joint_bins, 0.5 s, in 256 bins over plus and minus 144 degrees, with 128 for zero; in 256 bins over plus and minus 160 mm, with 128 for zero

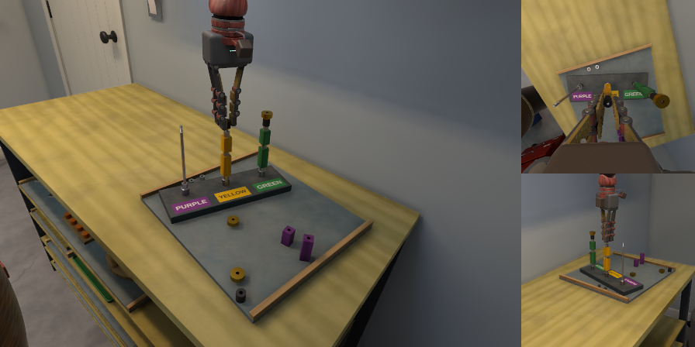R joints 15 24 24 83 0 48 -75, 641 -163 214, 1 0 -100, 87 -50 1, 16. Torso joints 322. Base. Camera 107 -547 496, 74 40 -54, 51 -85 8

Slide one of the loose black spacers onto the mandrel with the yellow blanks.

128 129 128 128 128 128 128 52 128 128 128 128
